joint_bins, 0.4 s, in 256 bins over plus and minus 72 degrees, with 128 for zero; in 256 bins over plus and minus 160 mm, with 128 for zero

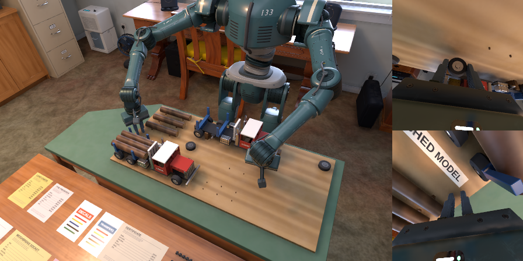R joints 67 49 -89 70 -99 69 -37, 515 -355 24, 0 0 -100, 87 -50 0, 16. L joints 78 24 -106 50 -69 92 31, 483 219 61, -50 -6 -87, 12 -99 0, 43. Torso joints 500. Base. Camera 1116 342 845, -61 -39 -69, -49 87 -6

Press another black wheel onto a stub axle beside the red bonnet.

128 128 128 128 128 128 128 36 124 121 127 123 129 135 122 72 128 128 128 128
